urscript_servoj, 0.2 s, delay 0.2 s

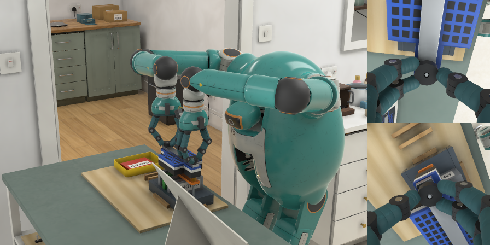R joints 98 42 -64 102 97 -98 -73, 414 -35 174, 0 1 -100, -90 43 0, 17, tips 0 -18 145, 12 18 146, -12 15 146. L joints 104 58 -77 110 105 -88 76, 412 121 173, -1 0 -100, -100 -5 1, 17, tips 0 17 144, 12 -18 146, -12 -17 145. Torso joints 478. Base. Camera 1219 1401 797, -49 -81 -32, -86 52 0
servoj([1.7042, 0.7243, -1.1234, 1.7812, 1.6910, -1.7046, -1.2678]) # right
rq_move(220) # right
set_thumb([0.000, -0.018, 0.145]) # right
set_index([0.012, 0.018, 0.146]) # right
set_middle([-0.012, 0.015, 0.146]) # right
servoj([1.8079, 1.0192, -1.3363, 1.9196, 1.8258, -1.5392, 1.3337]) # left
rq_move(220) # left
set_thumb([0.000, 0.017, 0.144]) # left
set_index([0.012, -0.018, 0.146]) # left
set_middle([-0.012, -0.017, 0.145]) # left
set_torso([0.478])
set_base([0.000, 0.000, 0.0000])

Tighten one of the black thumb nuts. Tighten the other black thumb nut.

servoj([1.7208, 0.7338, -1.1537, 1.7902, 1.7074, -1.6854, -0.4990]) # right
rq_move(249) # right
set_thumb([0.000, -0.001, 0.137]) # right
set_index([0.012, 0.005, 0.141]) # right
set_middle([-0.012, 0.002, 0.141]) # right
servoj([1.7585, 1.0081, -1.2822, 1.9167, 1.7997, -1.5764, 0.5672]) # left
rq_move(250) # left
set_thumb([0.000, 0.004, 0.140]) # left
set_index([0.012, -0.007, 0.142]) # left
set_middle([-0.012, -0.009, 0.142]) # left
set_torso([0.479])
set_base([0.000, 0.000, -0.0002])
